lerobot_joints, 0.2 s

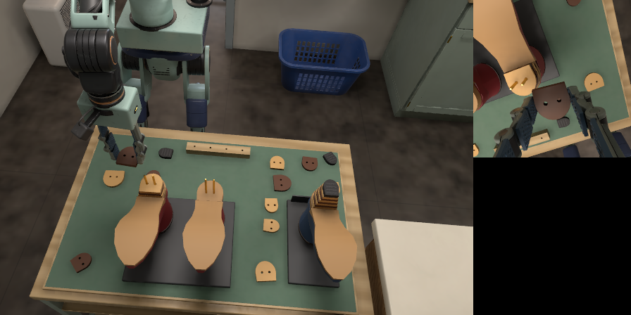R joints -3 35 4 78 -3 67 12, 593 58 275, -1 -1 -100, -8 -100 1, 47. Torso joints 413. Base. Camera 1050 302 932, -58 0 -82, -6 100 5
{"j1.pos": -3.2, "j2.pos": 35.1, "j3.pos": 4.4, "j4.pos": 78.4, "j5.pos": -3.1, "j6.pos": 67.2, "j7.pos": 12.5, "grip.pos": 34, "t1.pos": 412.5, "forward.pos": 0.0, "left.pos": 0.0, "turn_left.pos": 0.0}

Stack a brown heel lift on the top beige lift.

{"j1.pos": -5.4, "j2.pos": 41.5, "j3.pos": 5.3, "j4.pos": 66.5, "j5.pos": -3.8, "j6.pos": 72.3, "j7.pos": 11.5, "grip.pos": 26, "t1.pos": 412.5, "forward.pos": 0.0, "left.pos": 0.0, "turn_left.pos": 0.0}
